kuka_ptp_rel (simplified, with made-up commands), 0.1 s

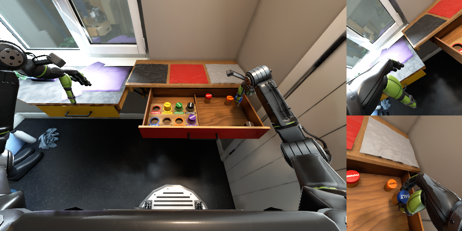R joints 49 39 -29 88 23 -93 49, 593 -365 108, 1 0 -100, 83 -55 1, 32, tips 15 21 124, 24 68 125, 6 70 125, -10 42 56, -22 42 51. L joints 47 57 -10 108 60 -101 21, 480 382 239, 0 0 -100, -100 0 0, 96, tips 15 12 123, 21 -106 124, 4 -106 125, -13 -107 122, -28 -104 102. Torso joints 241. Base. Head 0 50. Camera 99 0 543, 64 0 -77, 0 -100 0

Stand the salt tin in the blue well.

R: PTP_REL {A1 0.25, A2 -0.72, A3 -0.19, A4 1.61, A5 0.04, A6 -1.54, A7 0.49}
R: GRIP(18.0)
